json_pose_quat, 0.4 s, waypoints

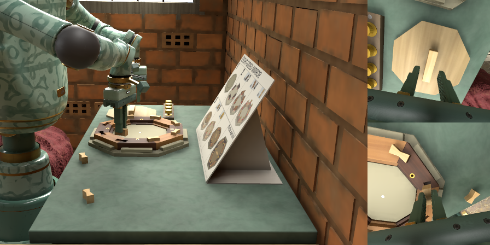R 349 -65 896, 0 0 -100, -25 -97 0, 13. L 295 320 884, 1 0 -100, -99 -15 -1, 37. Base. Camera 650 -1239 1284, -10 95 -29, 99 11 2
{"right": {"position": [0.349, -0.065, 0.896], "rotation": [0.001, 0.992, -0.125, -0.001], "gripper": 0.013}, "left": {"position": [0.295, 0.320, 0.884], "rotation": [0.005, -0.757, 0.654, -0.002], "gripper": 0.037}, "base": [0.000, 0.000, 0.000]}

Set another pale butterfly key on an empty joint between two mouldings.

{"right": {"position": [0.349, -0.065, 0.880], "gripper": 0.000}, "left": {"rotation": [0.005, -0.756, 0.654, -0.002]}}
